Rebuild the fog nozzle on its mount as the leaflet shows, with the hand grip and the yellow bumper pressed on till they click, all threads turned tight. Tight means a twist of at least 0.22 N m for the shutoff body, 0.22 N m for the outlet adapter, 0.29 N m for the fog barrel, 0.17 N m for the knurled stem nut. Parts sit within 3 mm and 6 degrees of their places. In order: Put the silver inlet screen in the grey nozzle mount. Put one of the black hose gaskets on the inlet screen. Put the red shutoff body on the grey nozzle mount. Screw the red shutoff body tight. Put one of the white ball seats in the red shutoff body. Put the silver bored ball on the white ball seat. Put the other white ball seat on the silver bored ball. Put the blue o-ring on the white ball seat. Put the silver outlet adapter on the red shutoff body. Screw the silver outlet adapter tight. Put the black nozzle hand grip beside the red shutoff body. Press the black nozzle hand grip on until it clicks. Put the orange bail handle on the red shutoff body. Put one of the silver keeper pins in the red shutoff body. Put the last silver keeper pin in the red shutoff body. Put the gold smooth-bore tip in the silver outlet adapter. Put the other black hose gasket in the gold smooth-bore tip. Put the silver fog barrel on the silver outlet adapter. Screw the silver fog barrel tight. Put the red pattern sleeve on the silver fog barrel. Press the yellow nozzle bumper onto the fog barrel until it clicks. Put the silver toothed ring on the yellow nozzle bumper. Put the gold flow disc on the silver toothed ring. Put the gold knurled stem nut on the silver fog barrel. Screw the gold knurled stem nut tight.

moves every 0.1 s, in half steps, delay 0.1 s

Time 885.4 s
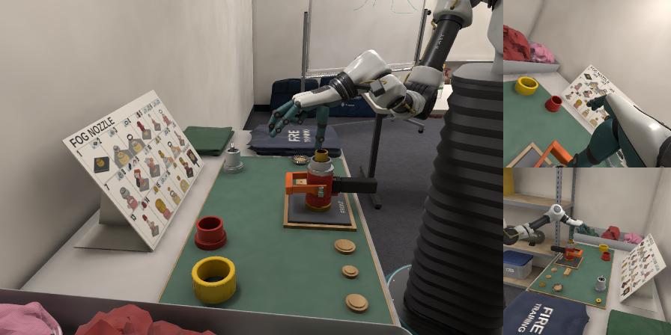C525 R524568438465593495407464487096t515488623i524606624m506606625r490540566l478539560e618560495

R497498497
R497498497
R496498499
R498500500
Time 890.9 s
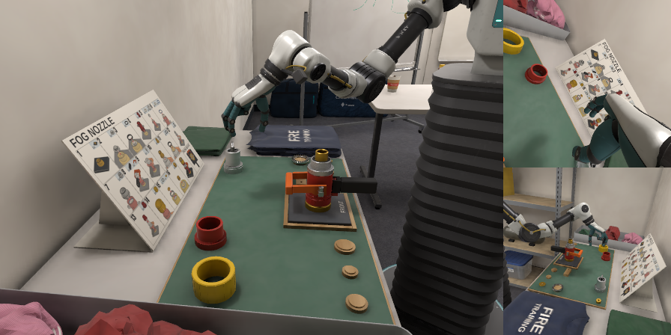C525 R496569462492598519405498470064t515507624i524587625m506587625r490540566l478539560e583548505

hold
hold
hold
hold
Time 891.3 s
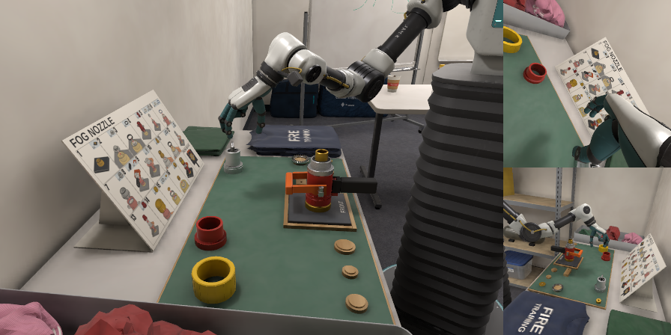C525 R493570462493598519404499470064t515507624i524587625m506587625r490540566l478539560e582548506

hold
R497496526496490499500
R488500555495480497500
R480504584493474496500
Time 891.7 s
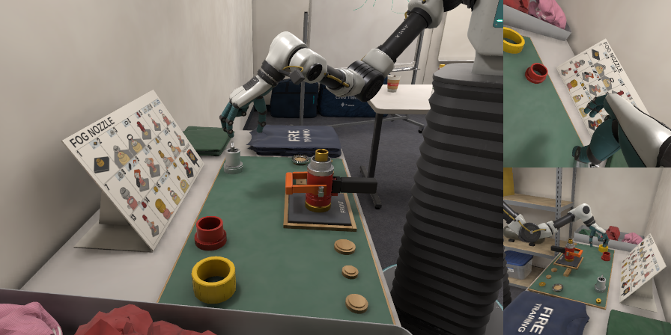C525 R493570467492598517407499464064t515507624i524587625m506587625r490540566l478539560e580548513

R480508594491470496500
R479512600489468496500
R481516598491468494500
R482524596491468492500
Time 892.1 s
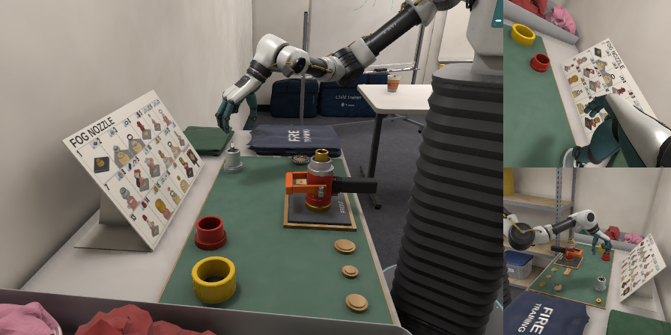C525 R488574486493599510417499445064t515507624i524587625m506587625r490540566l478539560e575538543

R480532592491468492500
R481538580491468492500
R484544566491468492500
R491544543491472492500
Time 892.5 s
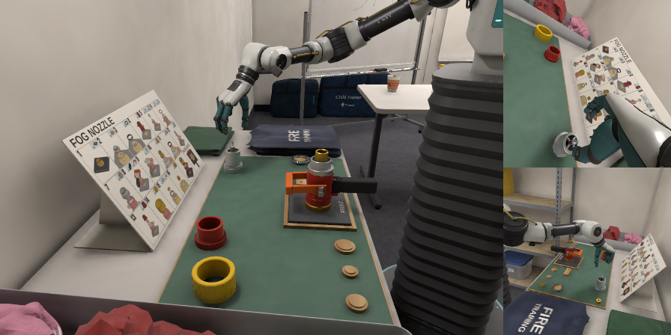C525 R484582503497600503431500427064t515507624i524587625m506587625r490540566l478539560e572525556

R498536520493478494500
R503522505497486497500
hold
R504498499
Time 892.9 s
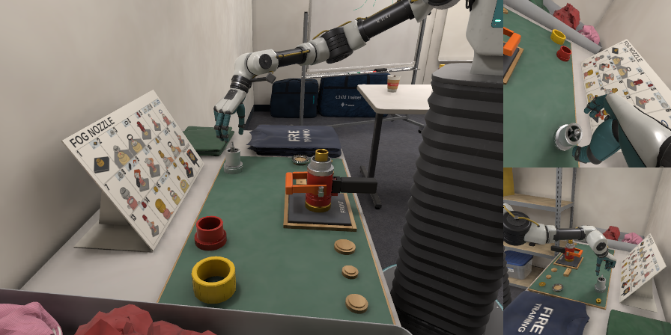C525 R483588506500600500440499420064t515507624i524587625m506587625r490540566l478539560e572527553

R504496501
R504500501
R500514502
R498532500
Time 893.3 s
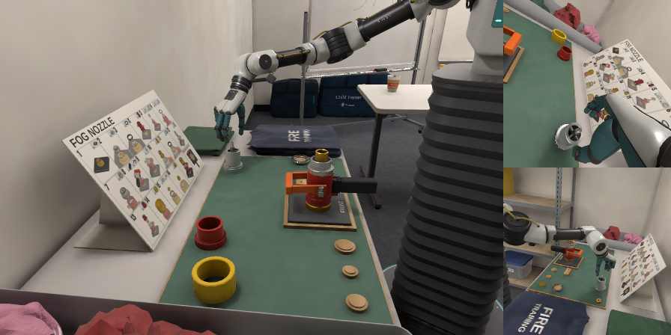C525 R483589506500600500440500420064t515507624i524587625m506587625r490540566l478539560e572528552

R500544500500500498500
R502546498
R504540499
R504530499
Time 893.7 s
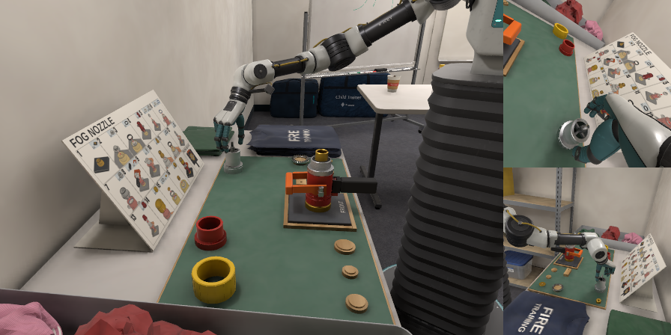C525 R483599506501600500440500420064t515507624i524587625m506587625r490540566l478539560e572533545

R504514501
hold
hold
Rt500505500i500494500m500494500
Rt500511500i500488500m500488500
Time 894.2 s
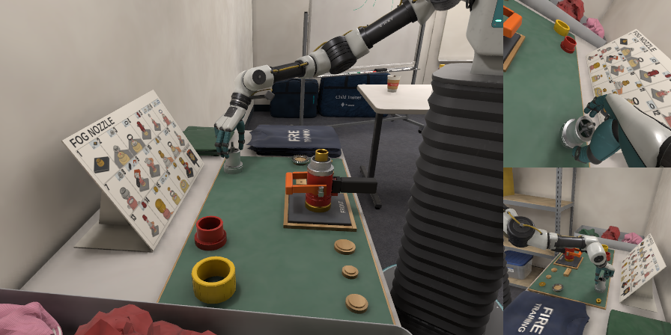C525 R483601506501600500440500420064t515507624i524587625m506586625r490540566l478539560e572533544

Rt500511500i500488500m500488500
Rt500511500i500490500m500493500
Rt500503500i500501500m501500500
Rt500505499i500497500m500497499r500500499l501500499
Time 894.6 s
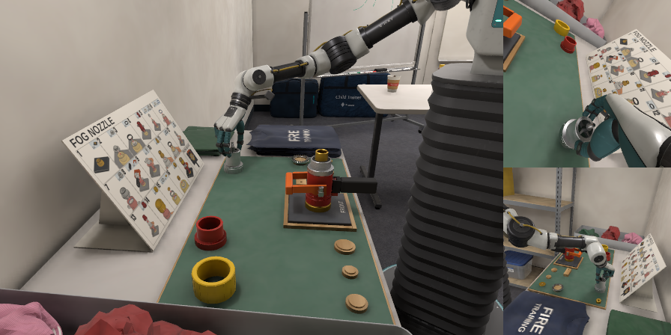C525 R483601506500600500440500420044t515517625i524576626m506576626r490540566l478539560e572533544

Rt502519496i499491498m500490497r500500497l501500497
Rt503531491i498483496m499483495
Rt503533490i498482496m499483494r500500497l501500497
Rt503535489i498481496m499481494r500500497l501500497
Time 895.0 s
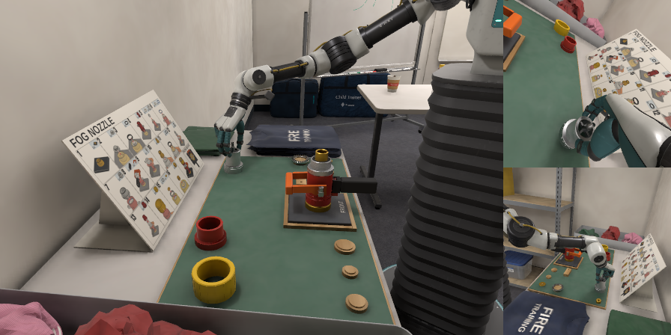C525 R483601506501600500440500420040t515519624i524574625m506574625r490540563l479539557e572533544

Rr500500497
Ri498481495r500500497l500500498
Rt503534489r500500497l500500498
Rt502531490i498483496m500484495l500500498
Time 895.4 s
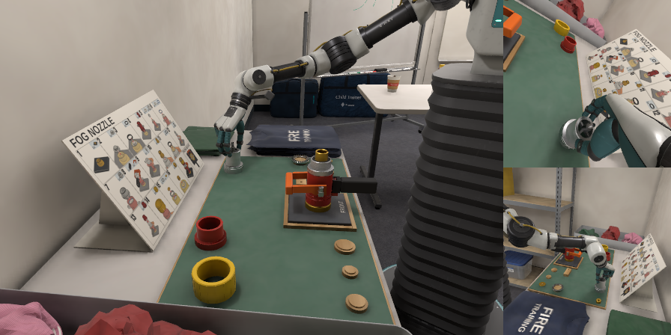C525 R483601506501600500440500420040t515519624i524574625m505574625r490540560l479539554e572533544

Rt502529492i498485497m501485496r500501497l500501498
R504488499500498500500t501527493i498486497m501486496
R507472497500492500500t501526493l500501499
R515454487500482500500t501524494i498487497m500487496r500501499l500501499
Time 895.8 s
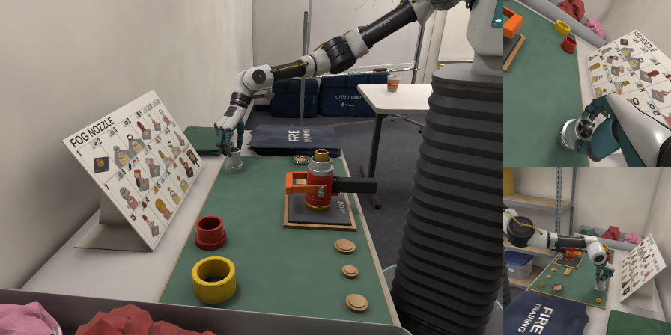C525 R483599506501600500441500419040t515519624i524574625m506574625r490541557l479540552e572533545

R529442471500472500500t501523494
R545434454500468500500m500488496r500501499l500501499
R555432442500468500500m500487496r499501499
R561434435500470500500t502527493i498486497m499486496
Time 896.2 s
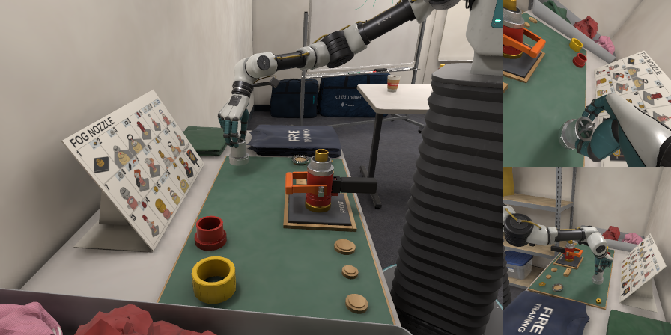C525 R490588498500600500459501409040t515518624i524574625m507574625r490542556l478542551e571528551

R564436430500472500500t502530492i498484497m499484495r499501500
R564438430500474500500t502531491i498484496
R564442430500476500500
R564444428498478498500t502530492m500485495
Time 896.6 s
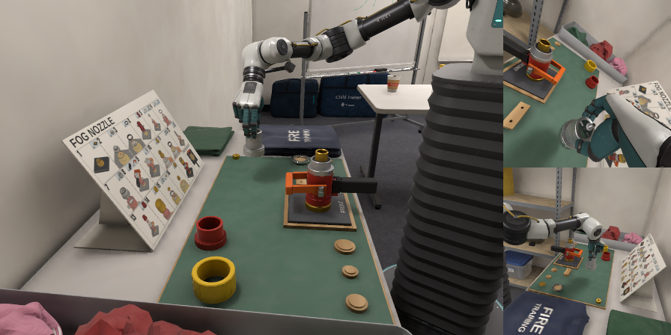C525 R503576484500600501477501403040t515519624i524573625m506573625r489543556l478542551e571526554

R567444426498478498500
R565446426500478500500t502529492i499486496m500486495
R567448426500478500500t502528493i499486497m500486496
R567450424500476500500
